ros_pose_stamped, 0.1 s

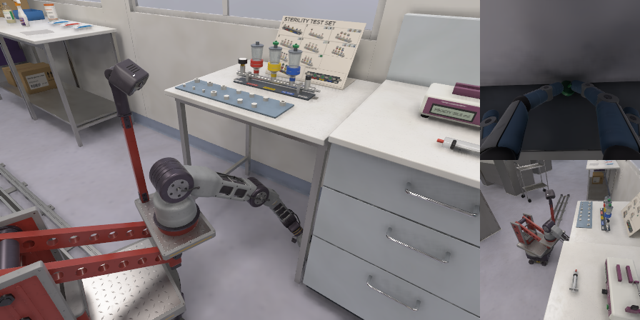R 947 -191 33, 27 -75 -61, 94 33 1, 11, tips 18 -2 143, 18 25 149, -18 102 129, -18 -102 129. Base. Camera 38 -804 1316, 46 70 -55, 84 -55 0
pose: {position: {x: 0.9471, y: -0.1911, z: 0.0330}, orientation: {x: 0.520, y: 0.730, z: -0.255, w: 0.363}}
gripper: {position: 0.0107}
thumb: {thumb_x: 0.0176, thumb_y: -0.0021, thumb_z: 0.1434}
index: {index_x: 0.0184, index_y: 0.0246, index_z: 0.1494}
middle: {middle_x: -0.0184, middle_y: 0.1023, middle_z: 0.1286}
ring: {ring_x: -0.0184, ring_y: -0.1021, ring_z: 0.1286}
base: {forward: 0.0000, left: 0.0000, turn_left: 0.000}

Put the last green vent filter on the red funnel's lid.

pose: {position: {x: 0.9454, y: -0.1865, z: 0.0330}, orientation: {x: 0.520, y: 0.730, z: -0.255, w: 0.363}}
gripper: {position: 0.0000}
thumb: {thumb_x: 0.0179, thumb_y: 0.0054, thumb_z: 0.1395}
index: {index_x: 0.0184, index_y: 0.0101, index_z: 0.1452}
middle: {middle_x: -0.0184, middle_y: 0.1022, middle_z: 0.1280}
ring: {ring_x: -0.0184, ring_y: -0.1022, ring_z: 0.1280}
